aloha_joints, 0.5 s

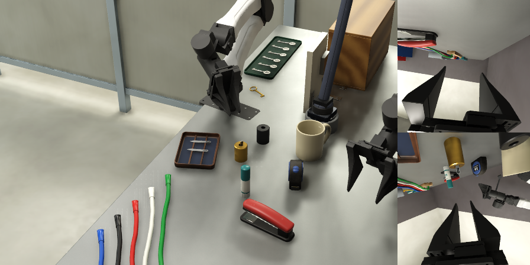R joints 7 -55 156 18 38 -23, 250 -154 139, 45 84 -30, -88 47 1, 28. L joints -1 -42 154 5 85 -7, 352 295 120, 89 -8 -44, 12 99 7, 75. Camera 1545 735 1162, -65 -51 -57, -60 80 -4
[-0.017, -0.739, 2.681, 0.086, 1.476, -0.128, 1.00, 0.115, -0.955, 2.726, 0.308, 0.665, -0.405, 0.37]

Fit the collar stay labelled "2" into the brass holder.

done
